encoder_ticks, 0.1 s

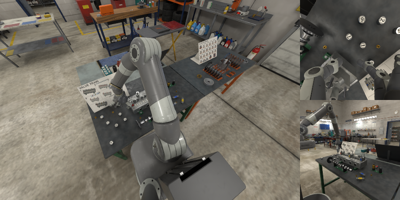R joints 9 44 28 110 -45 41 -17, 550 121 160, -1 0 -100, 68 74 -1, 42, tips 0 -34 176, 30 124 157, 0 31 178, -30 124 157. Torso joints 900. Base. Head -26 55. Camera 5 125 959, 52 -25 -82, -44 -90 0
2147,2544,2363,3304,1541,2510,1858,42,0,-34,176,30,124,157,0,31,178,-30,124,157,900,0,0,2048,1749,2672

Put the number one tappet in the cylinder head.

2073,2619,2332,3244,1520,2481,1974,42,0,-34,176,30,124,157,0,32,178,-30,124,157,901,0,0,2048,1750,2673
